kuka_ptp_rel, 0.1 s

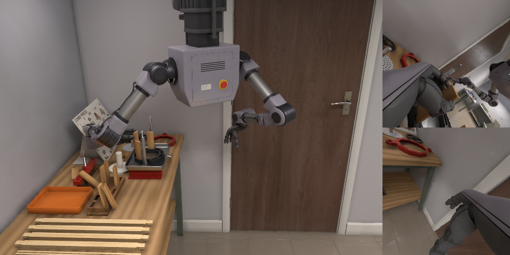R joints -57 12 136 10 -46 8, 162 -270 31, -9 14 -99, 100 2 -9, 96, tips 15 -12 123, 26 105 124, 5 106 125, -16 106 122, -40 102 103. L joints -7 44 87 134 -103 -8, 255 289 173, -74 -67 4, -67 74 1, 30, tips 14 -24 124, 22 -69 125, 5 -69 125, -12 -43 56, -28 -40 51. Torso joints 671. Base. Camera -1310 704 815, 84 -40 -36, -44 -90 -3

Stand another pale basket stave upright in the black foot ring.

R: PTP_REL {A1 0.02, A2 -0.05, A3 0.00, A4 0.01, A5 -0.02, A6 -0.05}
L: PTP_REL {A1 0.23, A2 -0.37, A3 -0.55, A4 -0.43, A5 -0.36, A6 -0.20}
L: GRIP(15.4)
